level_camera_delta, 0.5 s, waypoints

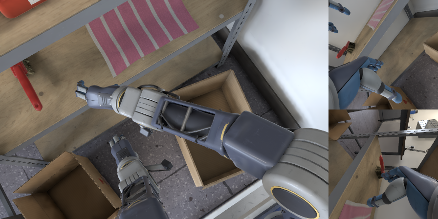R -163 773 219, -21 78 59, -98 -13 -17, 67, tips 13 -1 105, 17 79 107, 3 80 105, -10 80 102. L -102 926 74, 0 100 0, 54 0 -84, 81, tips 13 10 103, 18 -89 104, 3 -89 105, -11 -90 102. Camera 1413, 0 98 21, 100 0 0

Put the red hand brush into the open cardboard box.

R379506514516475497489t500514501i501500500m500496500r500499500 L500500500
